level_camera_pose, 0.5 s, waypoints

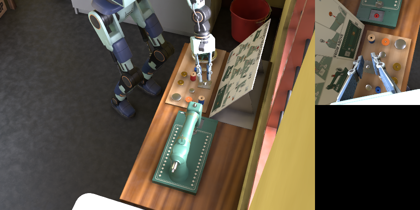R 179 1446 1249, 8 90 -42, -98 0 -18, 25. Base. Camera 1547, -2 80 60, 100 2 0
R545862562508590458402500482025 B500500500

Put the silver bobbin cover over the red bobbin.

R547866570508591459402500481025
